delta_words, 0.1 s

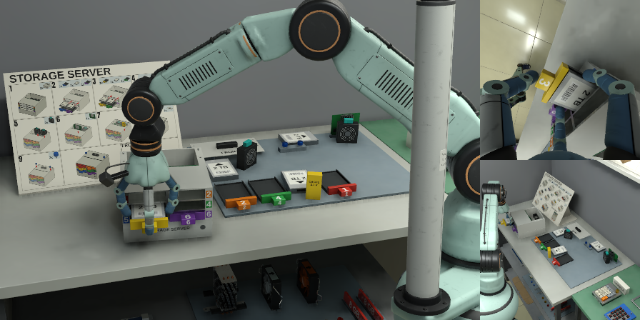R -171 667 1142, -1 100 5, -17 -5 98, 80, tips 0 -46 146, 42 24 147, -42 25 147. Base. Camera 763, 1 43 90, 100 -2 0

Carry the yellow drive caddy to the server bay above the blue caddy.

R up 1 tipaway 0 open 18t500489500i508505499m492505499 B500500500
